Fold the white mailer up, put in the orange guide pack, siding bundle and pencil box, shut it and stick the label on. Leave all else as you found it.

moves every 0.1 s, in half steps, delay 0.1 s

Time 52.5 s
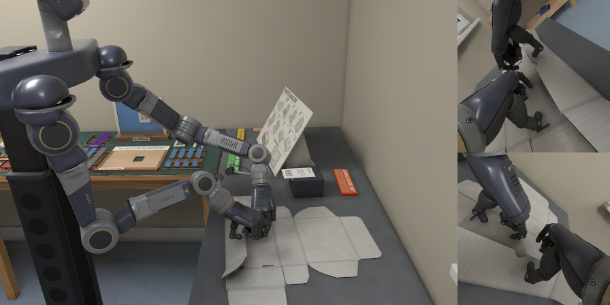C524 R508676497508600499599492488032t513514607i516578608m506544574r490540566l479539560e410644469 L515682520502600497504503600040t512489615i515411618m506457575r490460567l479461560e457621588

Rt504504499 Lt504498501i502500501
Rt505505499 Li502501501
Rt506505499 Lt505498502i502502502
Rt506506499 Li501503502
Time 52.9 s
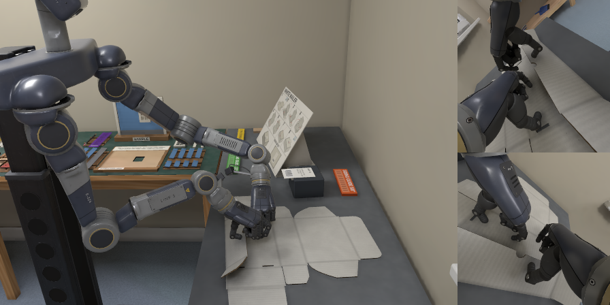C524 R508676497506600499599493488032t513514607i516578608m506544574r490540566l479539560e410643469 L515682520502600497505503600040t512489615i516410618m506457575r490460567l479461560e458621588

Lt505499502i501504502
Rt507507498 Lt506499501i501505501
Lt507498501i501505501
Rt507506498 Li502506501
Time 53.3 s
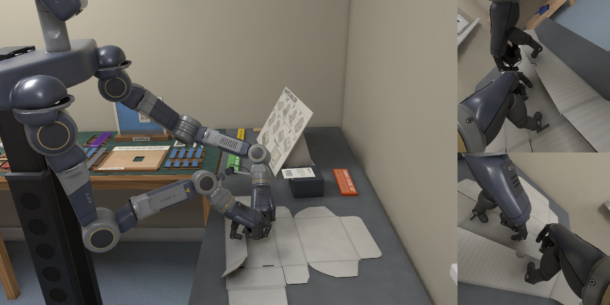C524 R509676496506600499599494488030t514516607i516578608m506544574r490540566l479539560e411644469 L516682520503600497505503600041t512489615i515411618m506457575r490460567l479461560e458621588

Rt508505499 Lt507499501
Li502507501
Rt508504499 Lt506500502
Rt508503499 Lt505501502i503507502
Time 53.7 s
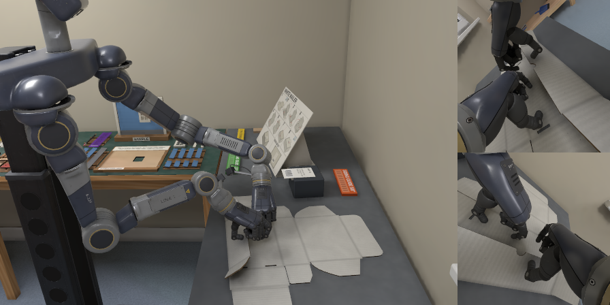C524 R508676496507600499599493488029t515517606i516578608m506544574r490540566l479539560e410644469 L516682519503600497505503600038t515488615i514412618m506457575r490460567l479461560e458621588

Lt504501502i503507501
Rt507502500
Li503506501
Rt507501500 Lt503500502
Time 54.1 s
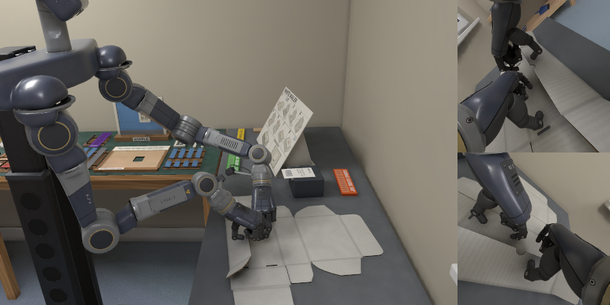C524 R509676496507600499599493489028t516518606i516578608m506544574r490540566l479539560e410644469 L516682519502600497505503600039t516489615i514415618m506457575r490460567l479461560e458621588

hold
Rt508501500
Li504506502
Rt508500500
Lt502500502
Rt508500501
hold
Lt501500502
Rt508500500 Li503505501
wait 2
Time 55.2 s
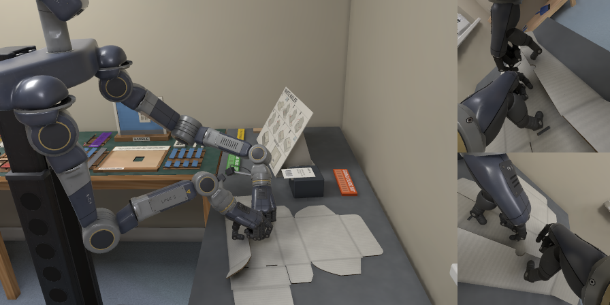C524 R509676496507600499599493489030t516516607i516578608m506544574r490540566l479539560e410644469 L516682519502600497504503600039t515489615i515415618m506457575r490460567l479461560e458621588

Lt501500502
hold
hold
Li503504501
hold
hold
Lt501500502
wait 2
Rt507500501
hold
R507536501499500498500 Li502503502
R496516500499498498500
R482494500499494498500
R461474501499488498500t504499501
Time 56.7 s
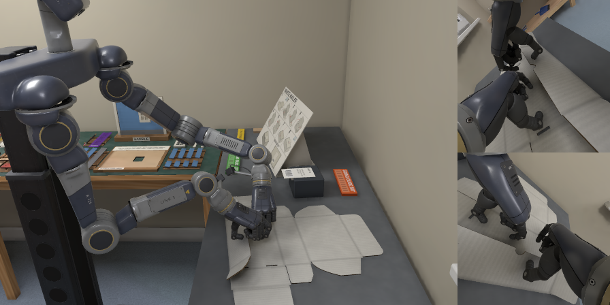C524 R508675496507600499599493491030t521516607i516578608m506544574r490540566l479539560e408644468 L516682519501600497505503600039t516489615i516415618m506457575r490460567l479461560e458621588

R438462501501486497500
R427468499501484497500 Lt499499502
R427474490499488498500t496501500 Li500503501
R453476456500510500500t495501499 Lt499499502
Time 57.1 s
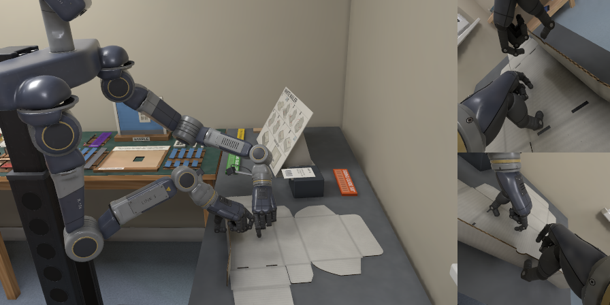C524 R493667495509600500600491501030t521516608i516578608m506544574r490540566l479539560e396645461 L516682519501600497505503600038t516489615i516415618m506457575r490460567l479461560e458621588

R479478419501532502500t495500499
R493492393501546502500
R495504383499552503500t499500500
R493510384499552503500
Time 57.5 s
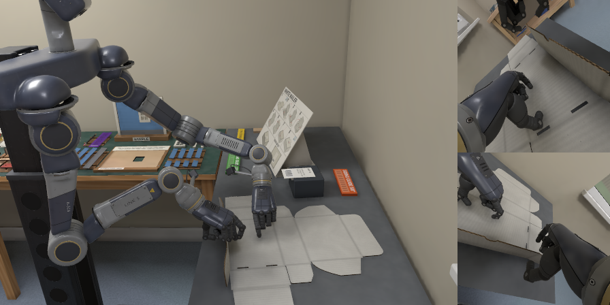C524 R489665473508600498595492471030t516516607i516578608m506544574r490540566l479539560e390644459 L516682519501600497505503600038t515489615i515415618m506457575r490460567l479461560e458621588

R495508392500548500500 Lt499499502
R497506415500536500500 Li500503502
R499506441499524503500
R501506471499514503500 Li500502502
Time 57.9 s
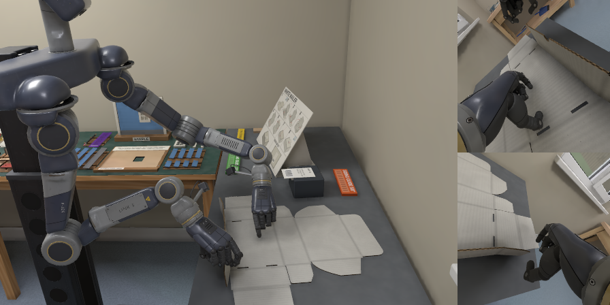C524 R487665454507600496583492445030t516516607i516578608m506544574r490540566l479539560e389644459 L516682519501600497505503600039t515489615i515415618m506457575r490460567l479461560e458621588

R503504492 Li501502502
hold
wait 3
R503504501
hold
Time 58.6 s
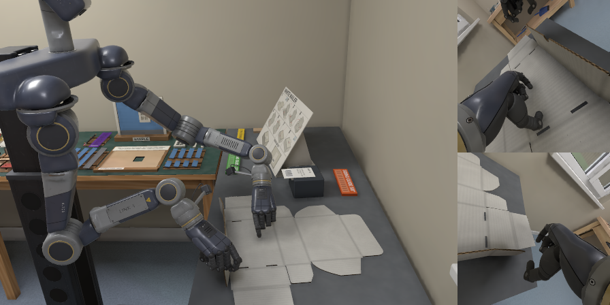C524 R487666453507600496582492443030t516516607i516578608m506544574r490540566l479539560e389644460 L516682519501600497505503600038t515489615i515415618m506457575r490460567l479461560e457621588

Lt500499502
Li501501502
hold
R503500501 L494540505t500500504i501498506
R496482500500502500500 L494524505t501499506i502497507
R484468499500506500500 L495504504t501498505i502496507e503494505
R457474498500514500500 L496484497t500498502i502495504e510488506
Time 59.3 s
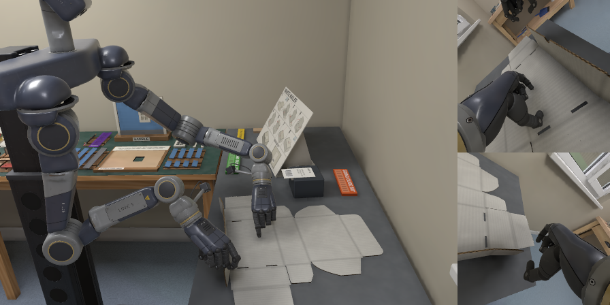C524 R485662453507600495581492441030t516516607i516578608m506544574r490540566l479539560e389644459 L516681520500600497505503600037t515488620i515415624m506457575r490460567l479461560e458621589

R428488499500520500500 L494466487504504500500t500501499i500499496e513484505
R428494499500518500500 L492456477502506499500t500500498i499505499r500500499l500500499
R448498498500514500500 L487466473502508499500t501489497i500516500m500500497r500500497l500500498
R475500499 L491484480t500504499i500501497m500500499r499500500l500500499
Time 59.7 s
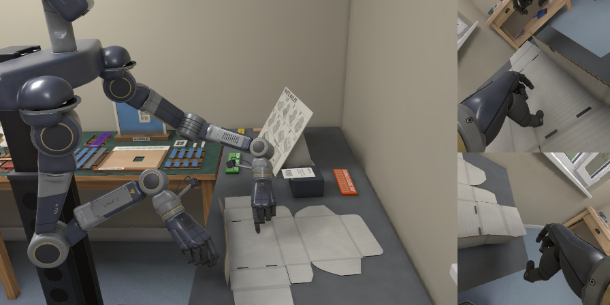C524 R472660453506600495572492431030t516516607i516578608m506544574r490540566l479539560e379642455 L514674515500600498510502600031t516484619i516419624m506456574r490460565l479461559e460618589

R494502501 L497496495500502500500t500496499i500507497m500500499r500500499l500500499
Lt501487497i501515496m500500497r500500497l501499498
Lt499506499i499494497m500500501r500500501l500500501
Lt500504500i500495499m500500501r500500501l500500501
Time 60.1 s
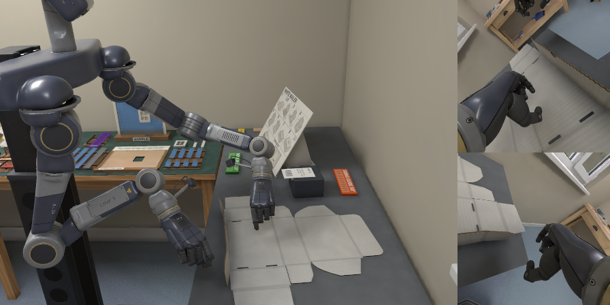C524 R472660453506600495572492431030t516516607i516578608m506544574r490540566l479539560e379642454 L514673515500600498510502599020t516478617i516429620m506457572r490460564l479461558e461617589

Lt500504492i500495489m500500503r500500502l500500502
R496500500 Lt500504495i500495495r500500501
R493498499 Lt500509502i499491502
Lt500508505i499492505
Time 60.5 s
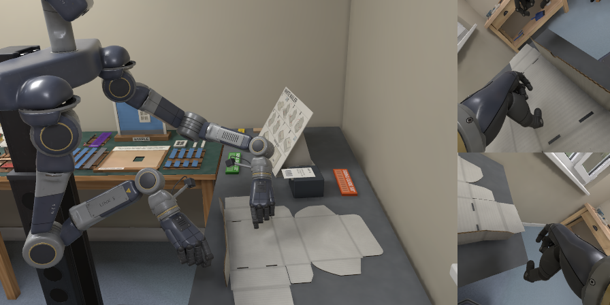C524 R471660453506600495572492431030t516516607i516578608m506544574r490540566l479539560e378642454 L514673515500600498510502599036t515488614i515417616m506457574r490460566l478461560e461617589

R496500500 Lt499504503
hold
Lt500501500
hold
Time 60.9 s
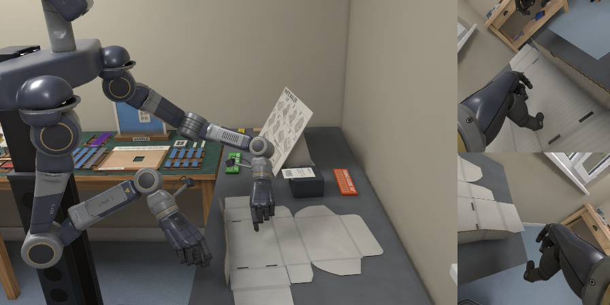C524 R471660453506600495572492431030t516516607i516578608m506544574r490540566l479539560e378642454 L514673515500600498510502599041t514492617i515414618m506457574r490460566l479461560e461617589

B502495507
B507486523
Lt500499500 B513476540
B516470549
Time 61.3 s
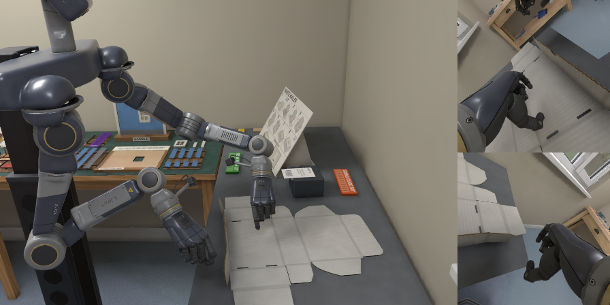C524 R477660454506600495576492436030t516516607i516578608m506544574r490540566l479539560e385642448 L516673518500600498504502600042t515492617i515414618m506457574r490460566l478461560e458617588

B516471546
B511479533
B505492515
hold
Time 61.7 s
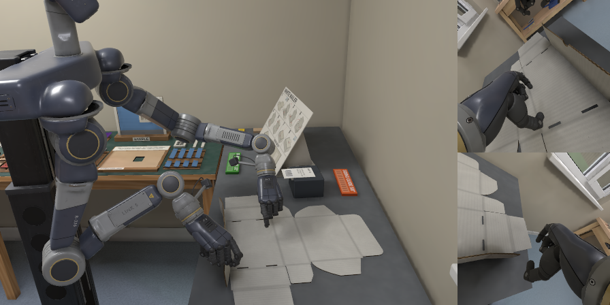C524 R488661452506600496582493444030t516516607i516578608m506544574r490540566l479539560e396642439 L521673520500600499494501600041t515491617i515414618m506457574r490460566l479461560e455618586

hold
hold
hold
hold
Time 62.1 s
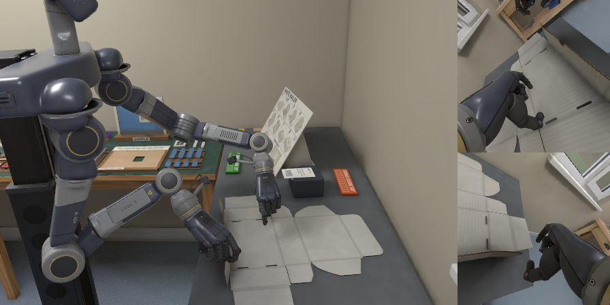C524 R487660454507600495582492444030t516516607i516578608m506544574r490540566l479539560e396642440 L520673522500600498494502600041t515491617i515414618m506457574r490460566l479461560e455618586

hold
hold
hold
hold
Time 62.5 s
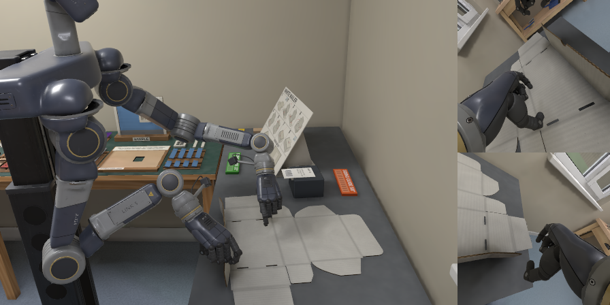C524 R487660453507600496582492444030t516516607i516578608m506544574r490540566l479539560e396642439 L520673522500600498494502600041t515491617i515414618m506457574r490460566l479461560e455617586

R497504499 L496520497
R499510498 L498540496
R499514498 L498542496500502500500
R497516499 L497536499
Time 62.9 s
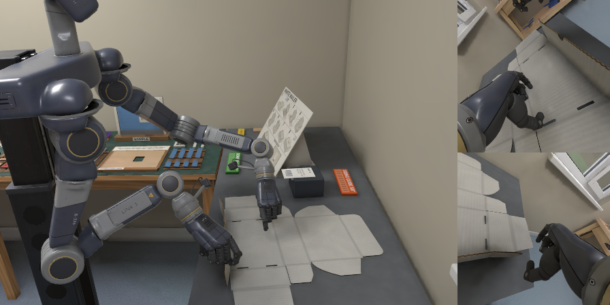C524 R487662453506600496582492444030t516516607i516578608m506544574r490540566l479539560e395641439 L520680521500600498494502600041t515491617i515414618m506457574r490460566l478461560e454619584

R496514500 L498528501
R497512499500502500500 L496526500
R499512498 L496534500t499501501
R502510499 L497540499
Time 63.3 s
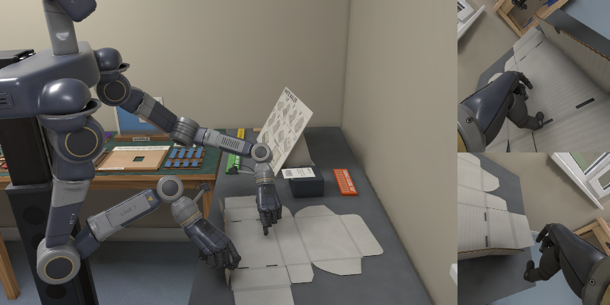C524 R486665453507600496582492443030t516516607i516578608m506544574r490540566l479539560e394641438 L520682522501600499494501600041t515491616i515414618m506457574r490460566l479461560e455620582

L496540500i500500501
Lt499501502
L496540502
hold
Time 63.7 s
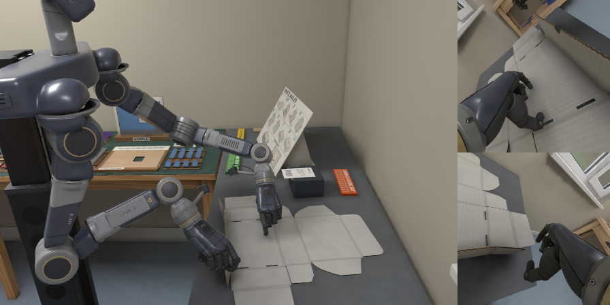C524 R486665453507600496582492443030t516516607i516578608m506544574r490540566l479539560e393641438 L520682521502600500494500600041t516492616i515415617m506457574r490460566l479461560e455620582

hold
Lt498500503
R507500501
R512500501 Lt497500503i499498502
R512502501
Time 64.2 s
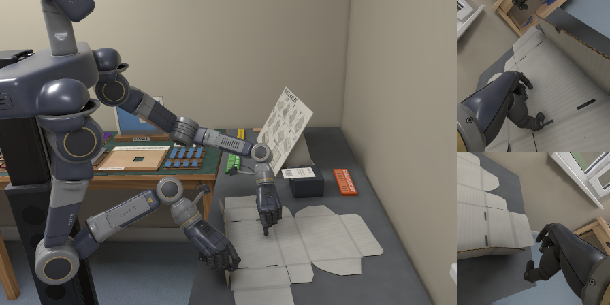C524 R487665453507600496582492443030t516516607i516578608m506544574r490540566l479539560e394641439 L520682521502600500494500600041t516493617i515416618m506457574r490460566l479461560e455620582

L495542504t497499503i499497502
Lt497498502
Li499496501
Lt497497502i499495501
R509516500
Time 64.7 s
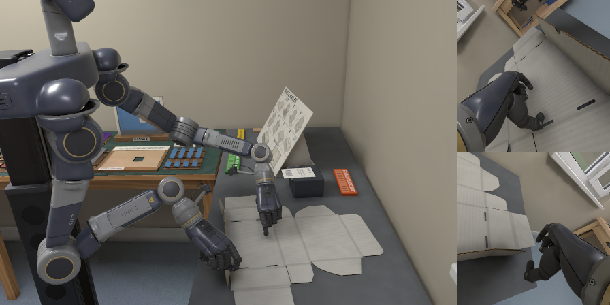C524 R487665453507600496582492443030t516516607i516578608m506544574r490540566l479539560e395641439 L520682521502600499494501600041t515492617i515416618m506457574r490460566l479461560e455620582

R513540500 Lt497497502
R521558503500498500500
R534566506500496500500 Li499496501
R546550505500488500500 Lt497497502i499495501
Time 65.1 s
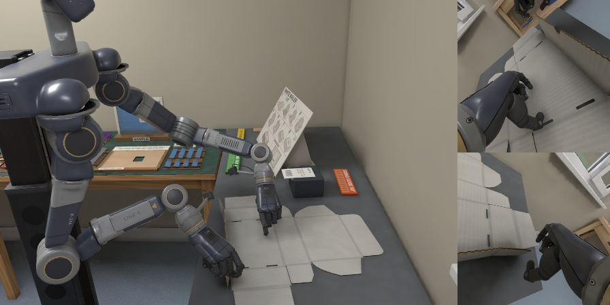C524 R490674454507600496583492444030t516516607i516578608m506544574r490540566l479539560e395641439 L520682521502600499494501600041t515492617i515415618m506457574r490460566l479461560e455620582

R554520501500480500500
R557504504500472500500
R558504510501468502500 Li500495501
R552506517500460500500 Lt497497502
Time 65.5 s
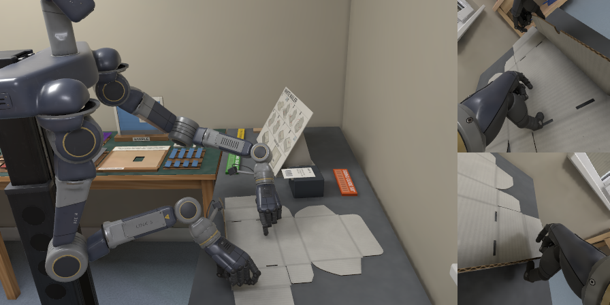C524 R501679455507600497591492459030t516516607i516578608m506544574r490540566l479539560e401643444 L520682521502600499494501600041t515491617i515415618m506457574r490460566l479461560e455620582

R548508526500450500500
R542508533500444500500
R539506539500440500500
R531506543500440500500
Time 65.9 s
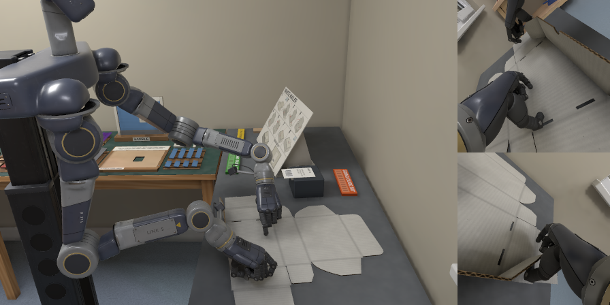C524 R510680461508600500600492496030t516516607i516578608m506544574r490540566l479539560e406644448 L520682521502600499494501600041t515491617i515415618m506457574r490460566l479461560e455620582

R525508548501440502500 Lt497496502
R518508551500440504500t500500499
R511508552502440508500
R504508551502438510500 Li499495501
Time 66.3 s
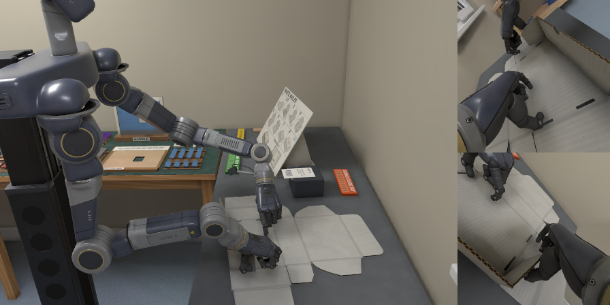C524 R514681471506600503593494536030t516516607i516578608m506544574r490540566l479539560e413645452 L520682521502600499494501600041t515491617i515415618m506457574r490460566l479461560e455620582

R498506552502440510500
R491506551505440511500 Lt496496501
R483506548505440511500t501499500
R477506544505440511500 Li499495501
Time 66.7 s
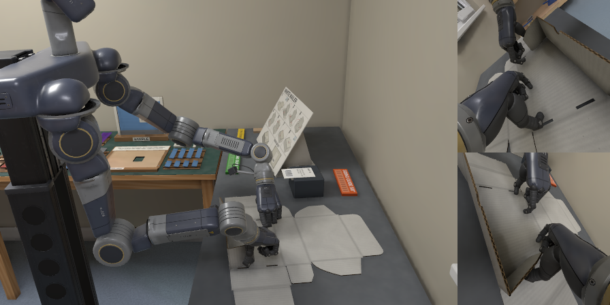C524 R512681482496600506568498574029t515516607i516578608m506544574r490540566l479539560e424644456 L520682521502600499494501600041t515491616i515415618m506457574r490460566l479461560e455620582

R471504541507442510500
R466504536509444509500
R462504531510446506500
R463504524508454503500
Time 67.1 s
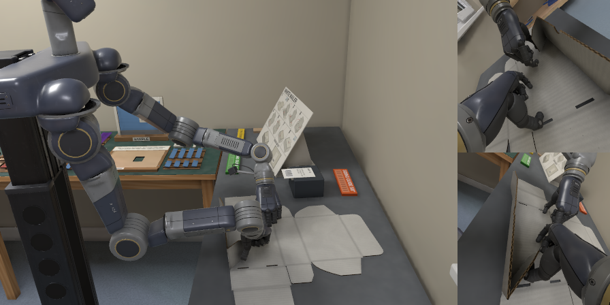C524 R503682493486599507524497597030t516516607i516578608m506544574r490540566l479539560e434642459 L520682522501600499494501600040t515491616i515414618m506457574r490460566l479461560e455620582

R470504516505466502500
R482504509504480503500
R495504503
hold
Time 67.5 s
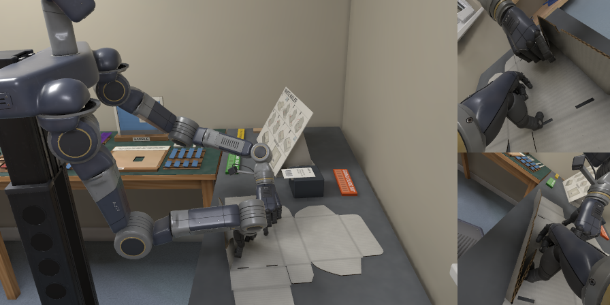C524 R497682496483598507502494600030t516516607i516578608m506544574r490540566l479539560e435642459 L520682522501600499494501600040t515491616i515414618m506457574r490460566l479461560e455620582

Li500496501
Li500497501
Lt496496502
Rt500500499
R504504498 Li499497502
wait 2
R507504497
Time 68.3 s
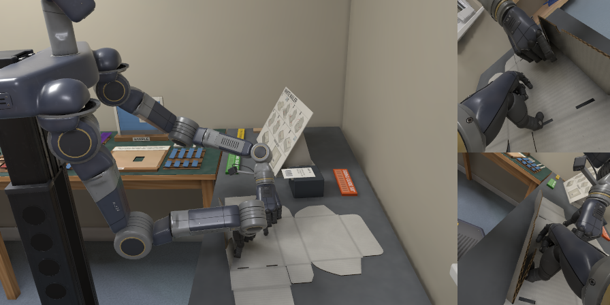C524 R497682496483598507502493600029t516517607i516578608m506544574r490540566l479539560e435642459 L520682521501600499494501600041t515491616i515415618m506457574r490460566l479461560e455620582

R525502484500504500500e516494510
R546498467499506498500t500499500
R550498447499504489500 Lt496495502
R546498429500502482500
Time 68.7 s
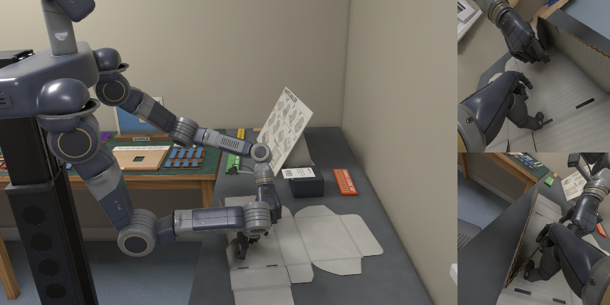C524 R503682491485599507505493600030t516516607i516578608m506544574r490540566l479539560e439640460 L520682522501600498494502600040t515491616i515414619m506457574r490460566l479461560e455620582

R545496423501504479500
R552494427504504480500 Li500497501
R576492435507506488500
R598490440509508496500 Lt496494502
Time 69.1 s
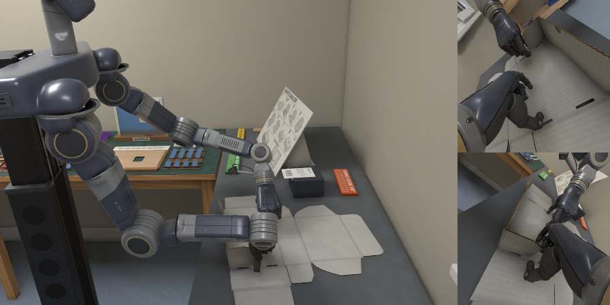C524 R514680475500599510506490599030t516516607i516578608m506544574r490540566l479539560e446638456 L520682521502600499494502600040t515491616i515415618m506457574r490460566l479461560e455620582

R603490438508506498500
R594496437508506498500
R570518460506504499500
R543536488 Lt495494501
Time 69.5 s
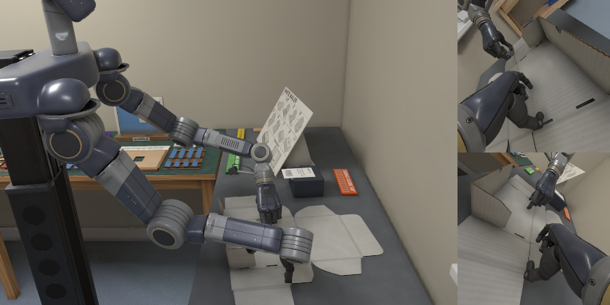C524 R535678462502599517511483598030t516516607i516578608m506544574r490540566l479539560e465625448 L520682521501600499494501600040t515491616i515414618m506457574r490460566l479461560e455620583

R520536504
R507524506
R502514504
R503508501 Li499497501
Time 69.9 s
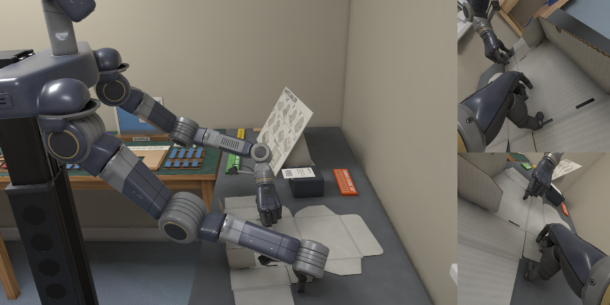C524 R539684463502598517511482598030t516516607i516578608m506544574r490540566l479539560e468622447 L520682522501600499494501600040t515491616i515414618m506457574r490460566l479461560e454620582

hold
R502506499
R503506501
R503506507
R502504513 Li499498501
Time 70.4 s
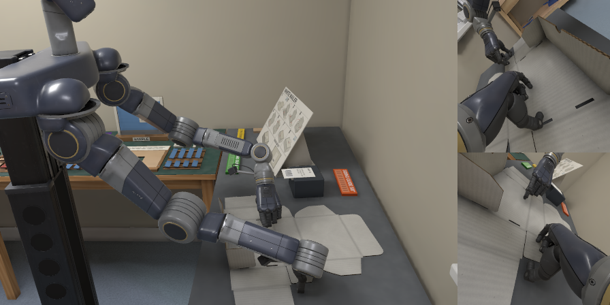C524 R539684463503599517511483598030t516516607i516578608m506544574r490540566l479539560e468622447 L520682522501600499494501600040t515491616i515414618m506457574r490460566l479461560e454620582

R502504513 Lt495494502
R502504508
R503504505t500501500 Li500498501
R503504505
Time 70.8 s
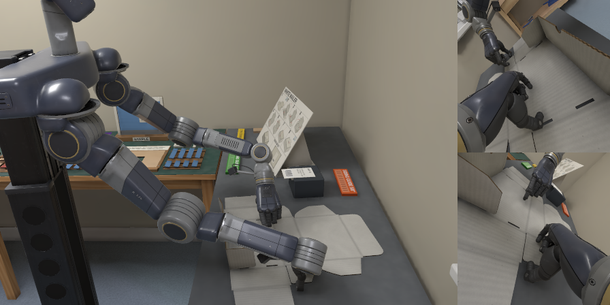C524 R538684464503599517511483598031t516515607i516578608m506544574r490540566l479539560e467623448 L520682521501600499494501600041t515491616i515415618m506457574r490460566l479461560e455620582

R503498505
R503490505 Lt495492501
R503484507499500503500t500502499
R502482510496500502500
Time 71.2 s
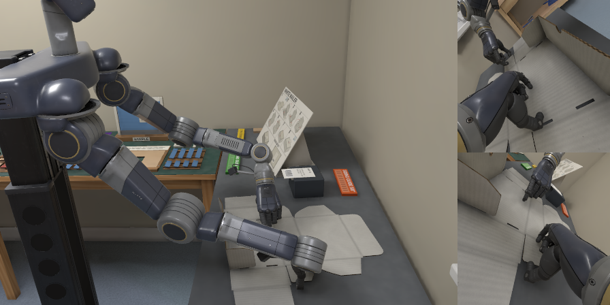C524 R538682465502599516511483598031t515515608i516578608m506544574r490540566l479539560e467624449 L520682521501600499494501600041t515491616i515414618m506457574r490460566l479461560e455620582

R503480512494500501500
R502480514490500502500t501503498
R503476521482500504500 Lt495492501
R503472530478500504500
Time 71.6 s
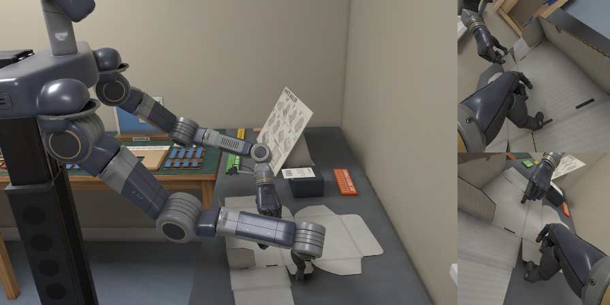C524 R538676466501600507511493599030t516516607i516578608m506544574r490540566l479539560e466625452 L520682521501600499493501600041t515491616i515414618m506457574r490460566l479461560e454620582

R502474537479500503500t500502499 Lt495491501i500498502
R501478539486500502500t500502499
R499482540499500503500
R500484542510500502500i501497500
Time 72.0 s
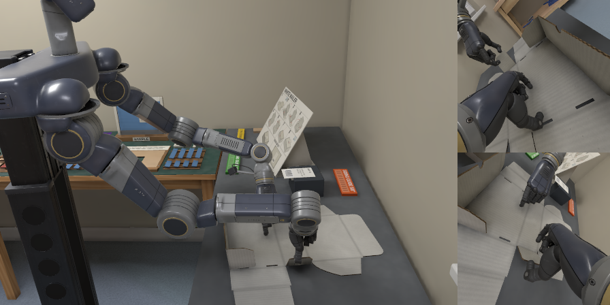C524 R538670472501600496511504599029t516517607i516578608m506544574r490540566l479539560e465625456 L520682522501600499494501600040t515491616i515414618m506457574r490460566l479461560e454620582

R502492546513500500500t500505499i500496498m500500499r500500499l500500499
R503500547515500499500i501495498m500500497r500500497l500500498
R504514547513500498500t500506500i500496499l500500497
R509524542t500505500i500496500m500500497r500500497
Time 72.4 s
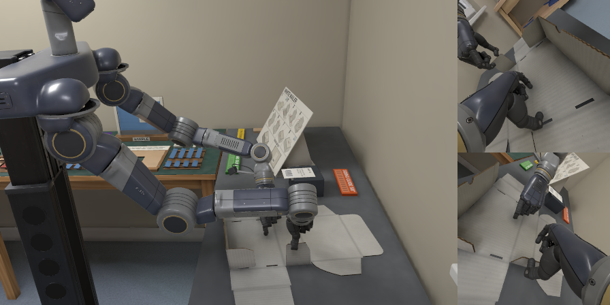C524 R537667484502600506511494599020t517523605i517573606m506544572r490540564l479539558e464626460 L520682522501600498493502600040t515490616i515414618m506457574r490460566l479461560e454620583

R509534538503500501500t500503500i500496500m500500498l500501498
R512538534t500503499i500496499m500500498 Lt496492501i500499501
R512540530t500502500i500498500 Li500500501
R510542526i500499500
